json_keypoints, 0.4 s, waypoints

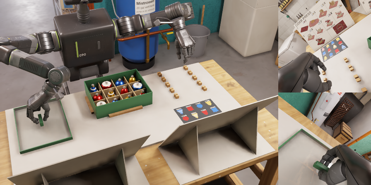R 503 -325 914, 0 -5 -100, -4 -100 5, 17, tips 15 30 124, 24 62 125, 6 62 125, -10 40 66, -22 39 60. L 474 354 1027, 5 0 -100, -100 -9 -5, 17, tips 15 -24 124, 15 -70 125, 7 -43 74, -10 -40 66, -21 -39 60. Base. Camera 1575 -297 1852, -72 28 -63, 37 93 -1
{"right": {"points": [502.1, -319.0, 1034.1, 503.4, -306.2, 913.4, 502.0, -343.1, 915.1], "thumb": [15.4, 30.2, 124.2], "index": [23.7, 62.2, 125.5], "middle": [6.0, 62.0, 125.3], "ring": [-9.9, 40.4, 66.2], "little": [-21.6, 39.0, 59.9]}, "left": {"points": [468.6, 353.7, 1147.1, 455.6, 352.4, 1026.3, 492.7, 355.6, 1028.1], "thumb": [14.7, -24.2, 124.1], "index": [15.2, -69.6, 125.4], "middle": [6.5, -43.3, 74.0], "ring": [-9.7, -40.2, 66.0], "little": [-21.3, -38.5, 59.6]}, "base": [0.0, 0.0, 0.000]}

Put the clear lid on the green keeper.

{"right": {"points": [502.1, -320.0, 1034.0, 503.1, -310.9, 913.5, 502.1, -338.6, 914.6], "thumb": [15.4, 33.0, 124.3], "index": [23.7, 55.5, 125.5], "middle": [6.5, 60.1, 125.5], "ring": [-10.7, 40.4, 66.3], "little": [-21.4, 39.1, 59.9]}, "left": {"points": [468.6, 353.7, 1147.0, 455.7, 352.5, 1026.3, 492.6, 355.7, 1028.0], "thumb": [14.7, -24.3, 124.2], "index": [15.0, -69.8, 125.3], "middle": [6.5, -43.5, 74.2], "ring": [-9.7, -40.2, 66.2], "little": [-21.0, -38.5, 59.7]}}
